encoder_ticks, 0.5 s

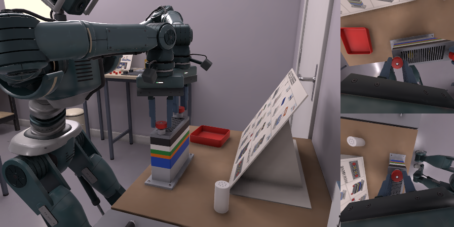R joints 109 51 -100 112 -77 90 138, 415 -208 172, 0 1 -100, -98 -20 0, 29. L joints 115 0 -108 80 -62 78 43, 437 -65 172, 0 1 -100, -51 -86 0, 28. Torso joints 354. Base. Camera 573 -823 393, -20 93 -30, 98 21 -1
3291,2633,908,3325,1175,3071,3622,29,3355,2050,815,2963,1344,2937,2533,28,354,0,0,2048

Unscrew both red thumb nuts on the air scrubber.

3259,2634,948,3322,1159,3091,2906,20,3429,2019,718,2961,1456,2868,3200,20,353,0,0,2048
